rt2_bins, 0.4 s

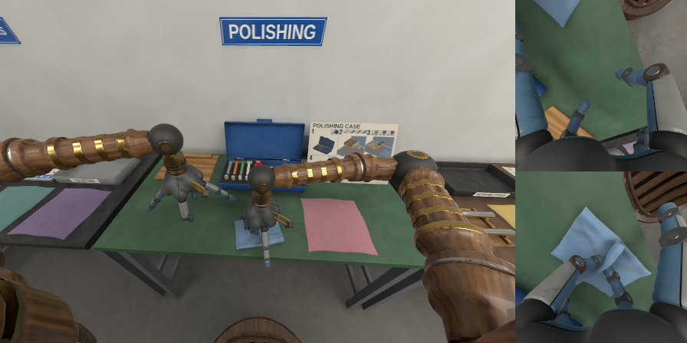R 473 6 869, 0 0 -100, -19 98 0, 0, tips 0 -7 179, 124 0 173, 0 13 179, -124 0 173. L 500 259 976, 1 1 -100, -98 -20 -1, 78, tips 0 49 179, 146 0 157, 0 -48 178, -145 0 158. Base. Camera 119 5 1491, 75 3 -66, 4 -100 0

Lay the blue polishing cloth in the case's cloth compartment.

0 128 128 137 128 128 128 254 128 128 128 123 128 129 128 128 128 133 128 130 128 128 128 128 128 128 153 128 128 128 128 128 128 128 128 128 128 128 128 128 128 128
